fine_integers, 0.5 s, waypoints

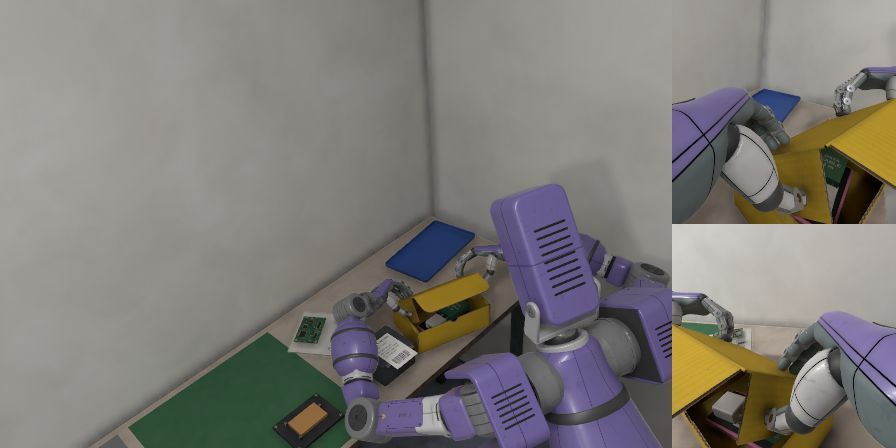R 590 -106 125, -11 70 -71, 89 39 24, 46, tips 14 18 124, 21 77 125, 5 81 126, -13 82 122. L 597 90 124, -17 -69 -70, -86 45 -24, 53, tips 15 -13 124, 21 -80 125, 4 -82 126, -13 -81 122. Base. Camera -607 688 1291, 79 -28 -55, -41 -90 -13
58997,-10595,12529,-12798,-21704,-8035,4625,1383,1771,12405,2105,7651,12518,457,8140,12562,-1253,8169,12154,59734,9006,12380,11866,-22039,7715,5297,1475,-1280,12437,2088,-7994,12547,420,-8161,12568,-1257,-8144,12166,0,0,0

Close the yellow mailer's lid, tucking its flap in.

58733,-12408,17234,-13921,-21939,-7275,5727,1476,976,12428,2106,8318,12518,451,8635,12549,-1259,8657,12152,59737,9000,12238,11911,-21985,7617,3813,1574,-1542,12435,2080,-7982,12544,324,-7669,12459,-1321,-7970,12163,2,2,-2
